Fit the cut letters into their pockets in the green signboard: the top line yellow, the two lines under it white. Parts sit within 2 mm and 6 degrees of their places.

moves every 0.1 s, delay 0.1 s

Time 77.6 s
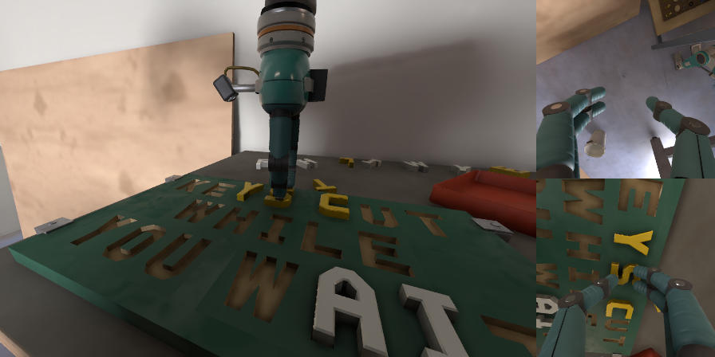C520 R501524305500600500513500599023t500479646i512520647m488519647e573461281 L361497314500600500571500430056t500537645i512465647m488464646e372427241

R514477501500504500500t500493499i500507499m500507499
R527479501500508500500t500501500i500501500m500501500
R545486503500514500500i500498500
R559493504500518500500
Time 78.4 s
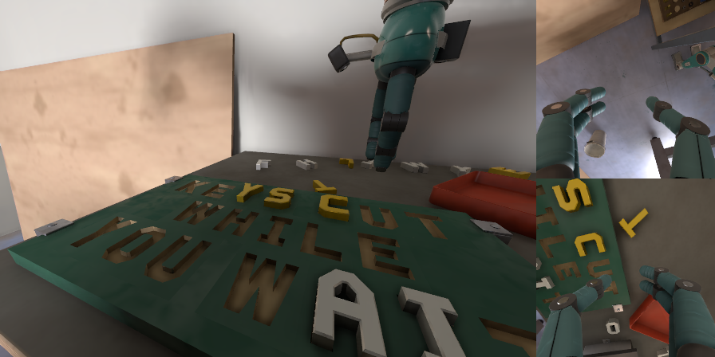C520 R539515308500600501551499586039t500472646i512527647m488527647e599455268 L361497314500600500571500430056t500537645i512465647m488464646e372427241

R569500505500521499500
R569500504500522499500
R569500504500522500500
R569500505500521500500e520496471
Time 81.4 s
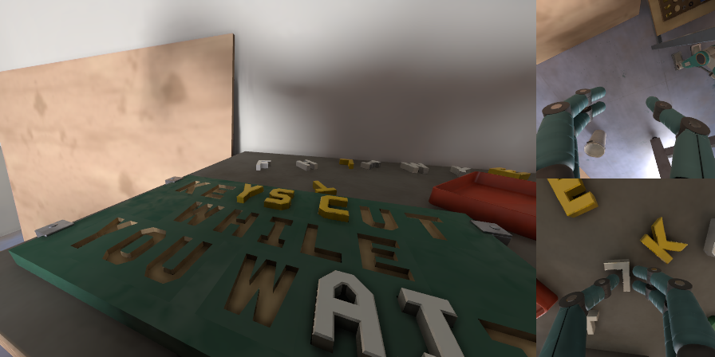C520 R642530316501600500600499494017t500483646i512517647m488516647e622465244 L361497314500600500571500430056t500537645i512465647m488464646e372428241

R500501500t500505500i500494500m500494500
Rt500505500i500494500m500494500
Rt500501500i500497500m500499500
Rt500506497i500496498m500495498
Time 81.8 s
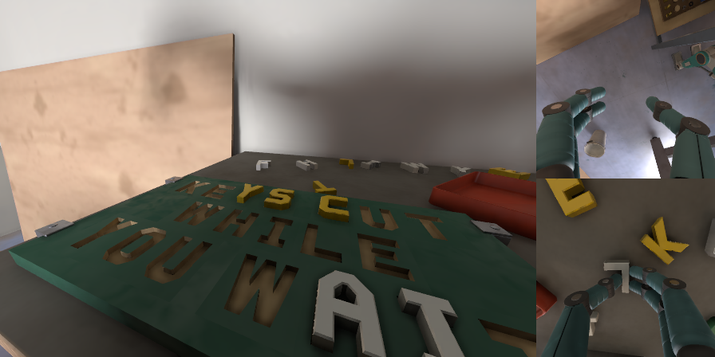C520 R642530316501600500600499494008t500487646i512512647m488511648e622465244 L361497314500600500571500430056t500537645i512465647m488464646e372427241

Rt500511495i500493496m500492496
R500498500t500514493i500490495m500489495
R499487500
R497474500500498500500t500514494m500489495
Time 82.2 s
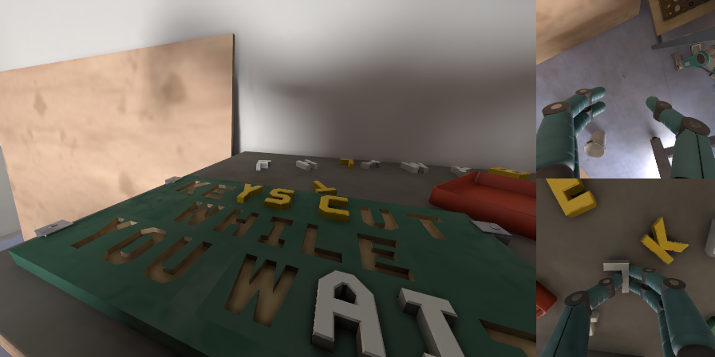C520 R642530316501600500600499494006t500488646i512511646m488510647e622465244 L361497314500600500571500430056t500537645i512465647m488464646e372427241

R488468497500492500500t500513494
R476468494500485500500
R458473491500475500500
R444480488500466500500e506484485
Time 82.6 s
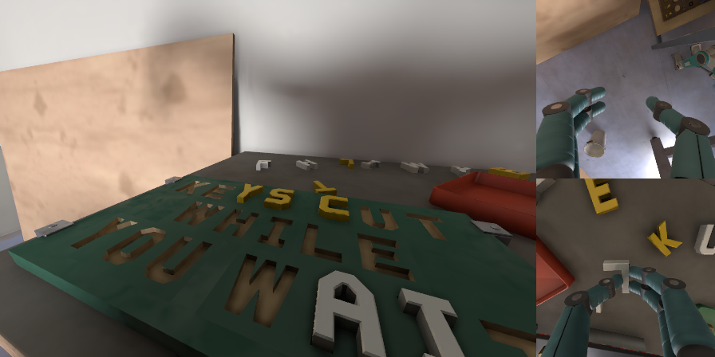C520 R636518315501600500600499505005t500489645i512511646m488510647e623460241 L361497314500600500571500430056t500537645i512465647m488464646e372428241

R437489487500461500500
R434496486499459501500
R433500485499458501500
R432501485499459501500
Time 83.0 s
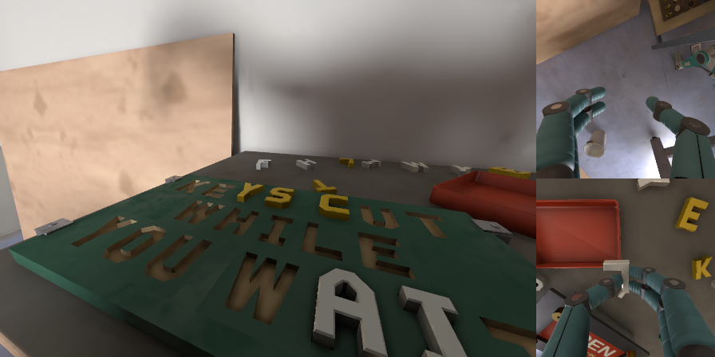C520 R614512311501600501586498551005t500489645i512511646m488510647e625455236 L361497314500600500571500430056t500537645i512465647m488464646e372427241

R432501486499459501500e494498513
R433500487499459501500e490498519
R433500486499459501500e488501523
R433499486500459501500e484500527
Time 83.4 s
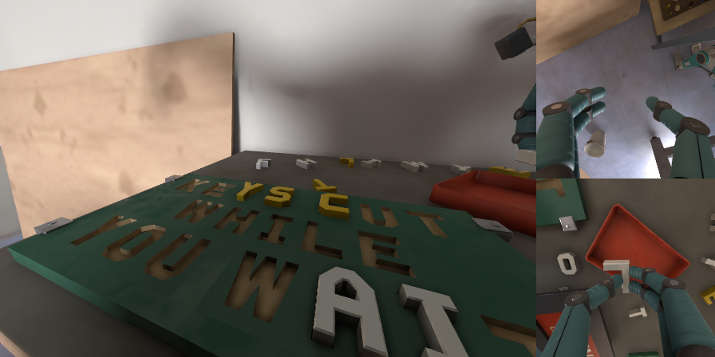C520 R581512303501600500533500594005t500489645i512511646m488510647e623454241 L361497314500600500571500430056t500537645i512465647m488464646e372427241

R433500486500459501500
R433500486499459501500
R434501486499459501500
R433500487500459501500
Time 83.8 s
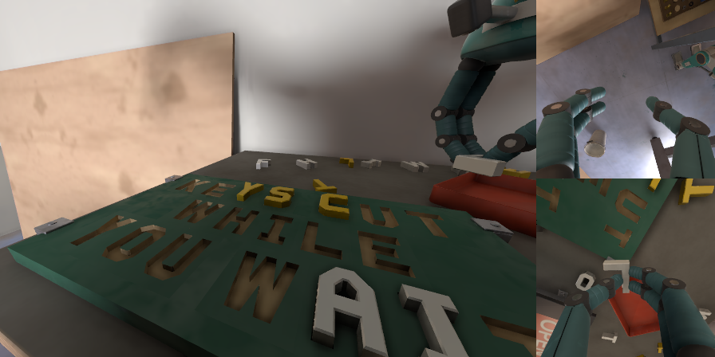C520 R552512296501600500472500596005t500489645i512511646m488510647e614455254 L361497314500600500571500430056t500537645i512465647m488464646e372427241

R433503486500460501500e457501538
R435507486500460501500
R441512488500464501500
R451516490500470501500
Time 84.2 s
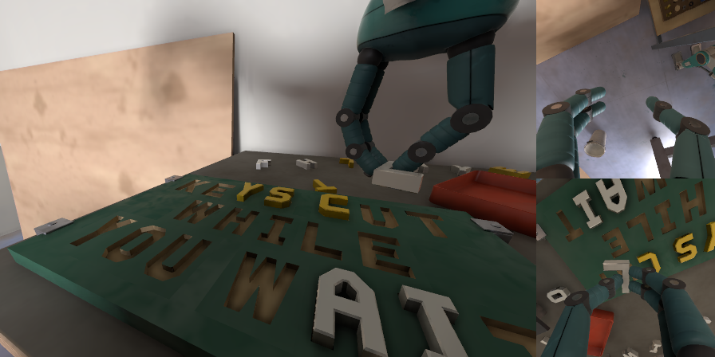C520 R523514290500600500422500562005t500489645i512511646m488510647e596456270 L361497314500600500571500430056t500537645i512465647m488464646e372427241

R468516493500480500500
R484514496500490500500
R494508499
R499502500500500501500
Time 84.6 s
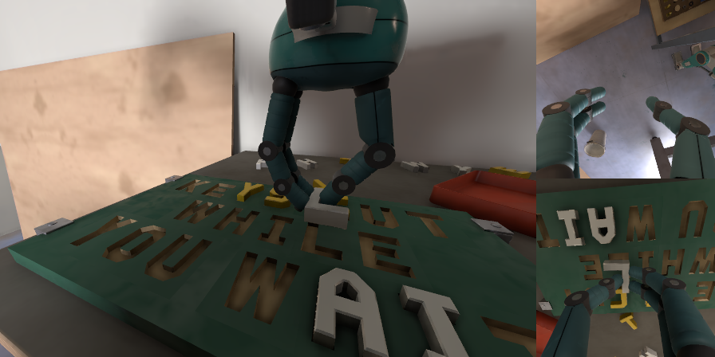C520 R508520287501600500406501534005t500489645i512511646m488510647e583460278 L361497314500600500571500430056t500537645i512465647m488464646e372427241

R500500500500500501500
hold
hold
hold
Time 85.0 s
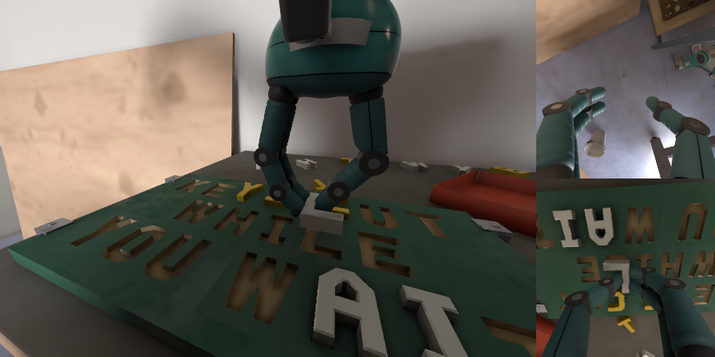C520 R507521287500600500406500534005t500489645i512511646m488510647e583461278 L361497314500600500571500430056t500537645i512465647m488464646e372427241

R501503500500499500500
R501506499
R501508499499499500500
R501508499499498500500
R500508499
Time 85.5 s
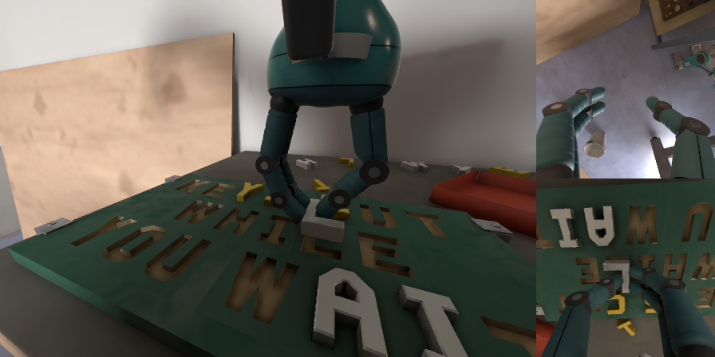C520 R508523286500600499405500532005t500489645i512511646m488510647e583463278 L361497314500600500571500430056t500537645i512465647m488464646e372427241

R500507499
R500507500
R500506500
R500504500
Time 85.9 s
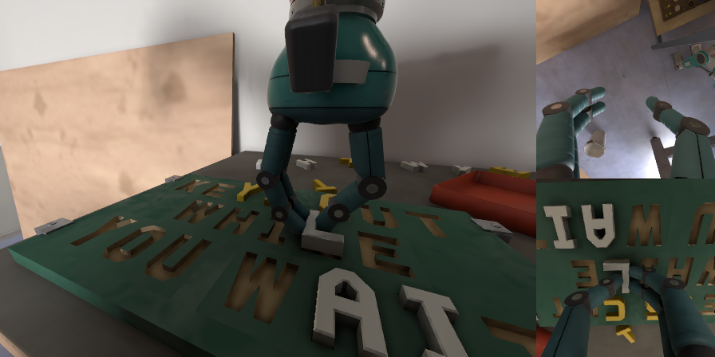C520 R508526286500600499405500531005t500489645i512511646m488510647e583465278 L361497314500600500571500430056t500537645i512465647m488464646e372427241

R500503500
hold
hold
hold
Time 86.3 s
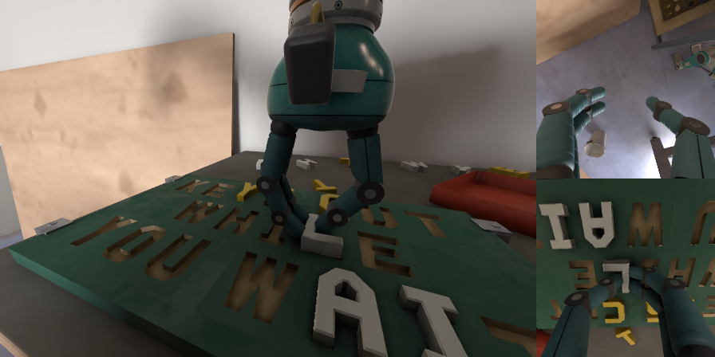C520 R508527286500600499405500531005t500489645i512511646m488510647e583465278 L361497314500600500571500430056t500537645i512465647m488464646e372427241

R500500500
hold
hold
hold
R500500500
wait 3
Rt500509497i500493498m500491497
R500501500t500503499i500498499m500497499
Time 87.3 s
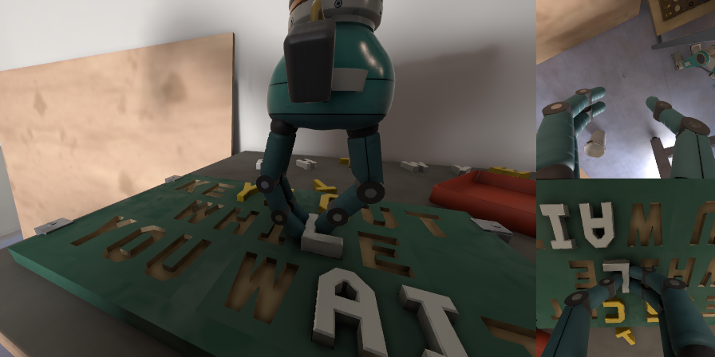C520 R508527286500600499405500531005t500489645i512511646m488510647e583465278 L361497314500600500571500430056t500537645i512465647m488464646e372427241

R500502500t500499500i500501500m500501500
Rt500498500i500502500m500502500
Rt500497500i500503500m500503500
Rt500496500i500504500m500506500
Rt500495500i500504500m500507500
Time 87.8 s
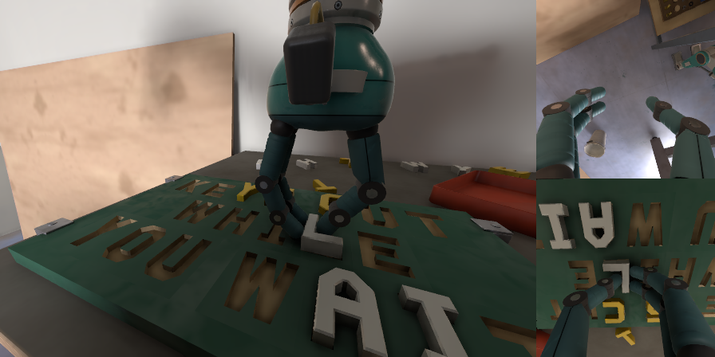C520 R508527286500600499405500531009t500486645i512514646m488512647e583465278 L361497314500600500571500430056t500537645i512465647m488464646e372427241

Rt500495500i500502500
Rt500495500m500505500
Rm500504500
hold
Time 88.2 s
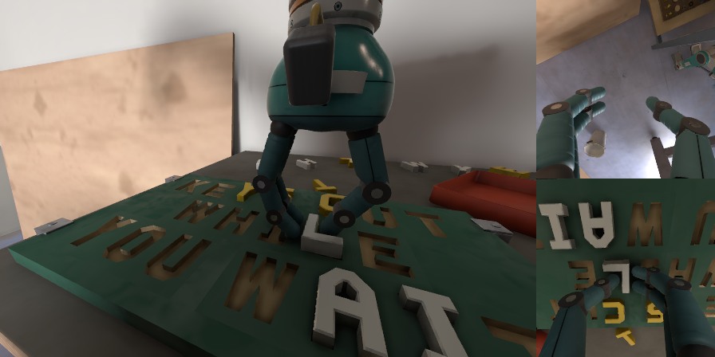C520 R508527286500600499405500531018t500482645i512517646m488517646e583465278 L361497314500600500571500430056t500537645i512465647m488464646e372427241

R500499500m500501500
R500496500t500504499i500497499m500496499
R500493500t500509497i500493498m500492498
R500493500t500513496i500491497m500490497
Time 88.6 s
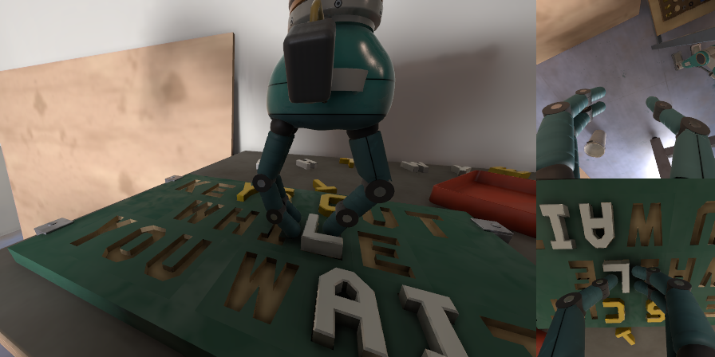C520 R508527286500600499405500531020t500481645i512516646m488519646e583465278 L361497314500600500571500430056t500537645i512465647m488464646e372427241

R501494500t500497501i500502501m500502501
R501494500t500494503i500506502m500504502
R500496500
hold
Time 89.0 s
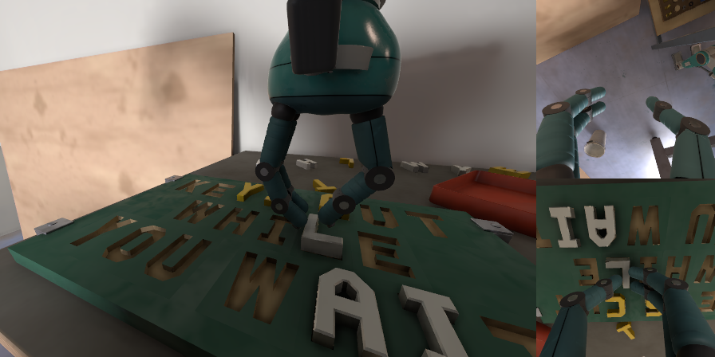C520 R508524286500600499405500531009t500487643i512512645m488514645e583463278 L361497314500600500571500430056t500537645i512465647m488464646e372427241

hold
R500500500500502500500t500501500i500499500
R500499498500508500500t500503499i500498499m500498499
R501498495500515500500t500506498i500495499m500496499
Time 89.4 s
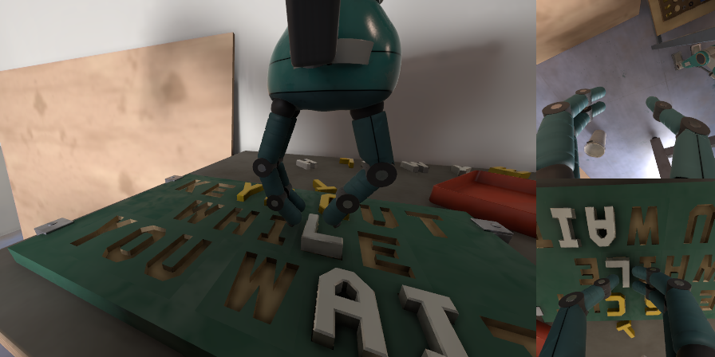C520 R508523286500600499405500532017t500482646i512517647m488517646e583463278 L361497314500600500571500430056t500537645i512465647m488464646e372427241

R501498492501524500500t500502500i500499500m500499500
R501499491501528500500t500503499i500497499m500498499
R501501493500523500500t500497501i500502501m500501501
R501502496500514500500
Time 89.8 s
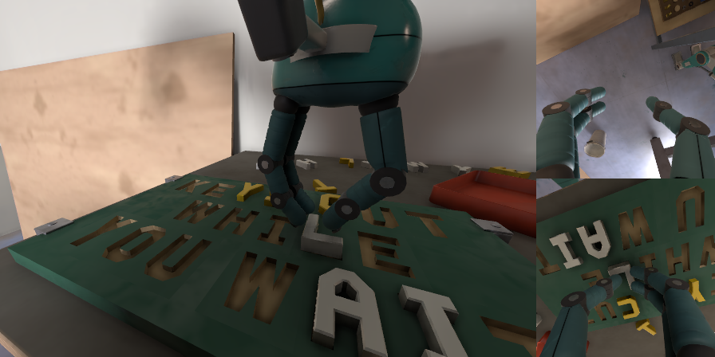C520 R508523283500600500420500560011t500486645i512514646m488514646e584462277 L361497314500600500571500430056t500537645i512465647m488464646e372427241

R500504499500506500500i500502501
R500506500
R500508500
R500510499
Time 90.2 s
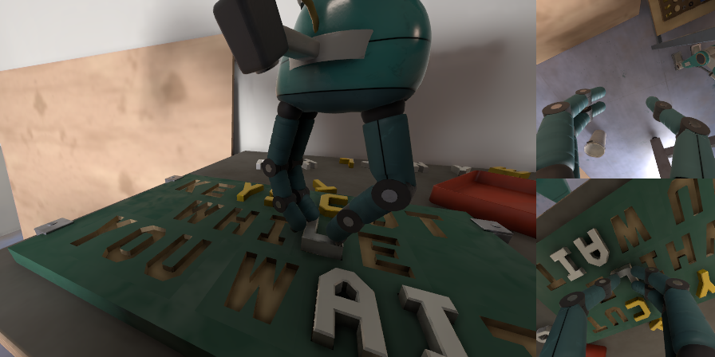C520 R508524282500600500429500570015t500484645i512515647m488515647e584463277 L361497314500600500571500430056t500537645i512465647m488464646e372427241

R499511499
R499511499499500500500t500500501
R500508499t500500501i500499500
R500505499t500503499i500497499m500499500
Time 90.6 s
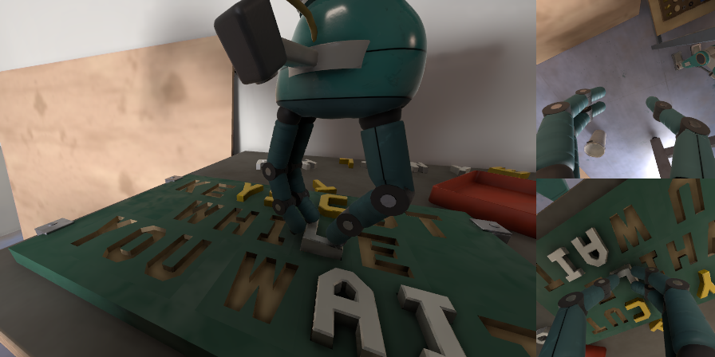C520 R508525283500600501429499570015t500483645i512515647m488514645e584464278 L361497314500600500571500430056t500537645i512465647m488464646e372427242

R500504499t500506498i500494498m500496499
Rt500507498
Rt500505499i500497499
Rt500502500m500500501
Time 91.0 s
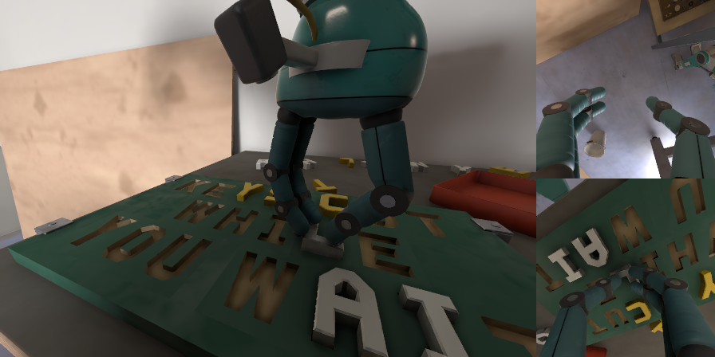C520 R508525282500600500429500570008t500486644i512512646m488512645e584464277 L361497314500600500571500430056t500537645i512465647m488464646e372427241

R500501500t500499500i500499500m500501501
R500492500t500495501i500504500m500506501
R502481500500498500500t500487502i500512501m500514502e501485498
R508474499501492500500t500482502i500518501m500518502
